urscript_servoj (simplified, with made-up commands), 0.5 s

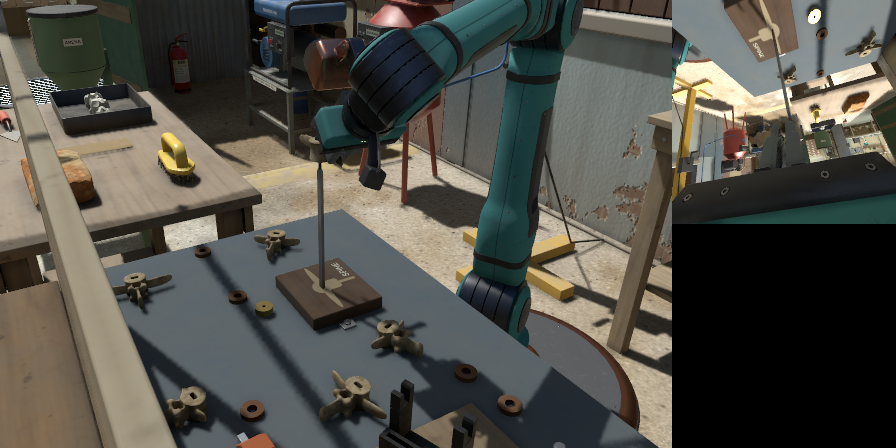R joints -32 -11 106 -43 111 117, 468 92 279, -1 -76 -65, 100 -1 0, 6. Camera 794 828 579, -36 -81 -46, -91 40 0
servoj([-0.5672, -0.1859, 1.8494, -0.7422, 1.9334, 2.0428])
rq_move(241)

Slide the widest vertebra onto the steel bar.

servoj([-0.5671, -0.1893, 1.8670, -0.7352, 1.9132, 2.0511])
rq_move(255)
